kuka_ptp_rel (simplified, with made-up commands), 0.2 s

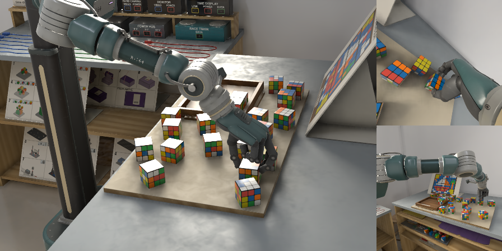R joints 92 54 -116 61 103 -33 0, 680 -414 53, -1 0 -100, 100 7 -1, 38, tips 15 20 124, 23 73 125, 7 73 125, -10 40 64, -21 39 58. Torso joints 640. Base. Camera 942 -1360 657, -35 82 -46, 93 36 -6

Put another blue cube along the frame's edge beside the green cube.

PTP_REL {A1 1.65, A2 0.46, A3 -0.28, A4 0.85, A5 -0.40, A6 -1.20, A7 0.54}
GRIP(23.1)
SET_index({index_x 0.2, index_y -0.9, index_z 0.0})
SET_middle({middle_x 0.1, middle_y -1.5, middle_z 0.7})
SET_ring({ring_x 0.1, ring_y -0.1, ring_z -2.5})
SET_little({little_x 0.9, little_y 0.0, little_z -1.4})
SET_torso({t1 1.0})
